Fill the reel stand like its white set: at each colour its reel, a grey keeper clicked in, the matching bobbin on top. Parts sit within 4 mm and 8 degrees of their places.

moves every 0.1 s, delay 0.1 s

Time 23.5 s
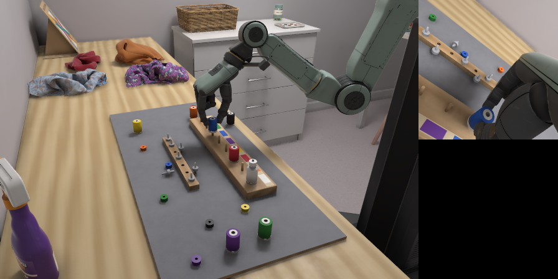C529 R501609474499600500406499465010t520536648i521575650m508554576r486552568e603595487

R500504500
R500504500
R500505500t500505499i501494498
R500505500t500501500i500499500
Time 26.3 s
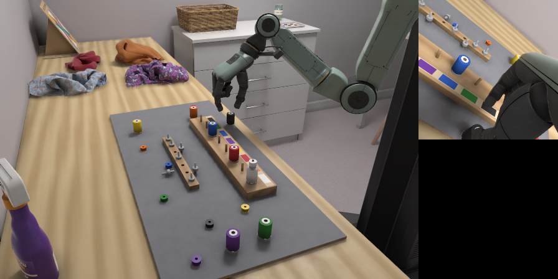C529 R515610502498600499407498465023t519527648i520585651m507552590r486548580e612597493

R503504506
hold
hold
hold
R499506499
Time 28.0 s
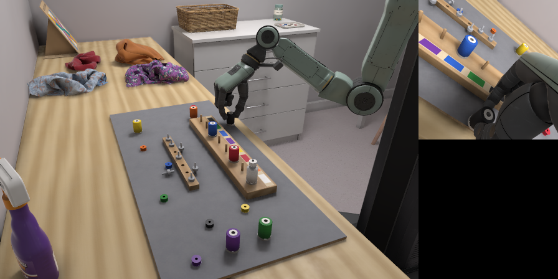C529 R516618503499600500406499465010t519535648i521575650m508553586r486548576e616597491

Rm500500496r500500497
Rm500500496r500501497
R500499500
R499493499m500500496r500501497
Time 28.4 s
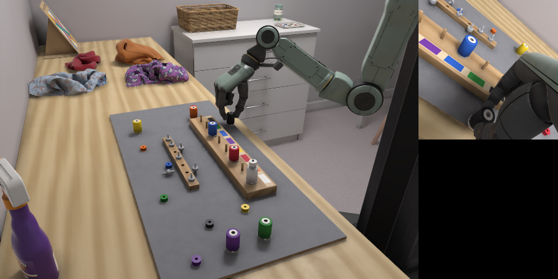C529 R516618503499600499406499465010t519535648i521575650m508553581r486549572e616597491

R497485499
R484477496t502509498m500500497r500501497
R468473493m500501497
R457475490
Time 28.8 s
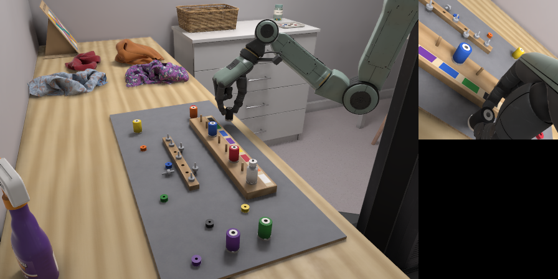C529 R513612502498600500406498465010t519535648i521575650m508553578r486550570e611597493

R453482489r500502499
R462493491
R477501494
R490504497
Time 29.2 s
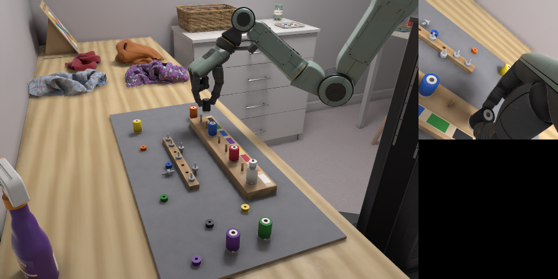C529 R495604498500600500407499464010t519535648i521575650m508554576r486552568e593591496

hold
hold
hold
R499502500
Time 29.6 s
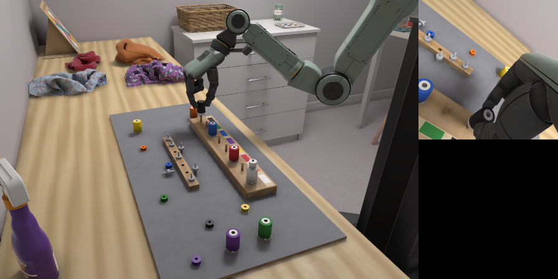C529 R492605498499600500406499465010t519535648i521575650m508554576r486552568e592591496

R499503500
R500504500
R500505500
R500505500
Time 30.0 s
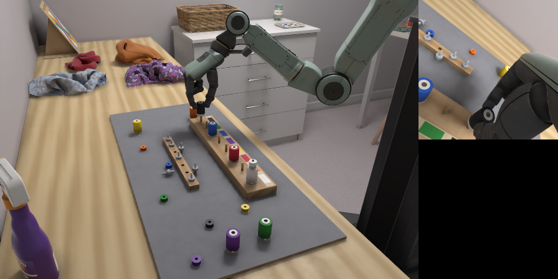C529 R492607498499600499406499465010t519535648i521575650m508554576r486552568e592591495

R500504500
R500504500
R501505500
R501505500
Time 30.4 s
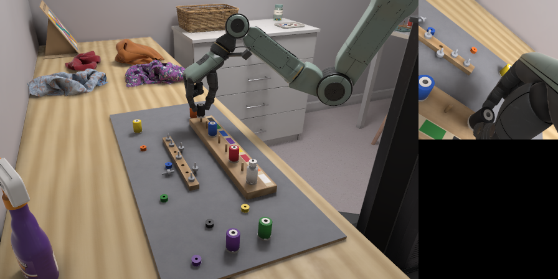C529 R492609498499600499406499465010t519535648i521575650m508554576r486552568e593591495

R500505500
R500505500
R500505500t501508498i501493498
R500504500t500503499i500497499
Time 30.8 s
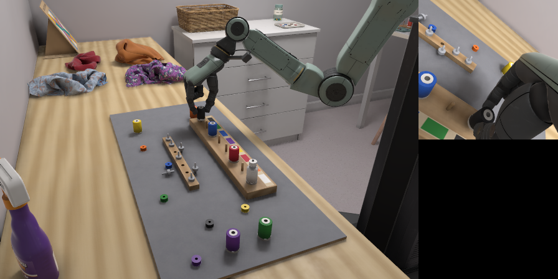C529 R492611498499600499406499465010t519535648i521575650m508554576r486552568e594592495

R500504500t500499500i500501500
R500503500
Rt500499500i500501500
Rt500499500
